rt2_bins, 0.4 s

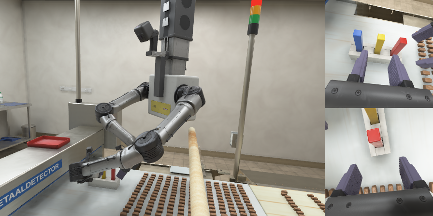R 348 47 1000, 35 -35 -87, -71 -70 0, 74. L 478 13 1028, -63 -63 -45, -71 71 0, 42. Base. Camera 734 884 1515, -59 -79 -16, -80 59 6

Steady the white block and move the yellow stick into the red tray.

0 127 130 126 127 128 128 54 129 129 128 127 129 128 141 128 128 128
